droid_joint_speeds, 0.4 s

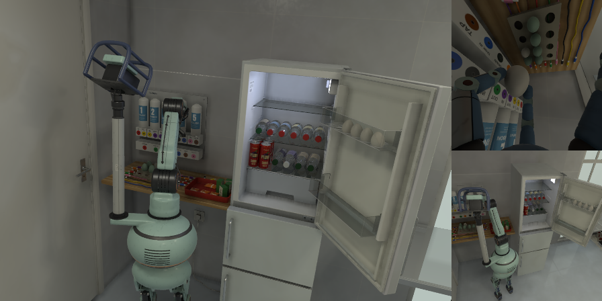R joints 1 23 82 27 52 -131, 625 79 284, 35 36 -87, -47 86 17, 96, tips 0 -46 146, 97 56 127, -7 7 148. Torso joints 317. Base. Camera -1503 -224 925, 95 -4 -31, -1 -100 7

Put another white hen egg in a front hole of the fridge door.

[0.17, -0.49, 0.24, 0.01, 0.10, -0.05, 0.43, 0.000, 0.000, 0.000, 0.000, 0.000, 0.000, 0.000, 0.000, 0.000, 0.000, 0.000, 0.000, 0.000]
